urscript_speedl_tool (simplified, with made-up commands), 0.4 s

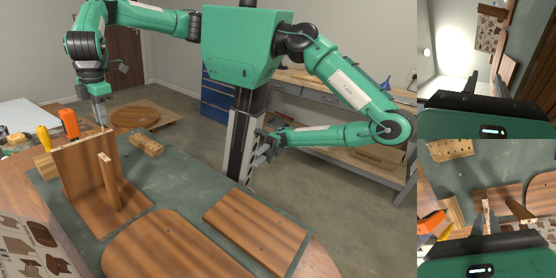R -309 319 598, 1 100 1, 76 0 -65, 14. L 210 468 639, -66 0 -75, -1 100 1, 40. Base. Camera 772, 3 53 85, 100 -6 0

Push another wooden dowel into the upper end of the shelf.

right: speedl(in_tool([-0.001, 0.000, 0.000, 0.00, 0.00, 0.02]), a=5)
right: rq_move(254)
left: speedl(in_tool([0.000, 0.000, 0.000, 0.00, 0.00, 0.00]), a=5)
left: rq_move(163)
set_base([0.000, 0.000, 0.000])
